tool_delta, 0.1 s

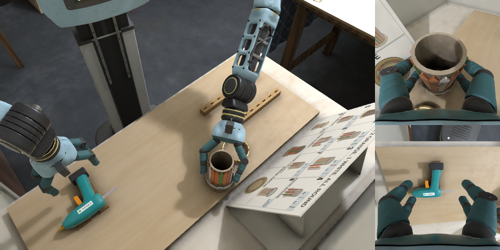R -286 623 311, -1 99 14, 76 -8 64, 91, tips 19 -54 131, 19 53 131, -19 53 131, -19 -54 131. L 63 711 344, -24 50 -83, -96 0 28, 67, tips 19 42 131, 19 -42 131, -19 -44 131, -19 44 131. Base. Camera 777, -2 82 57, 100 3 0

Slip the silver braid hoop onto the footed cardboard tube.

R500500500500500500499t500500500i500500500m500500500r500500500 L488500506500500500503t500504500i500497500m500515500r500485500 B500500500
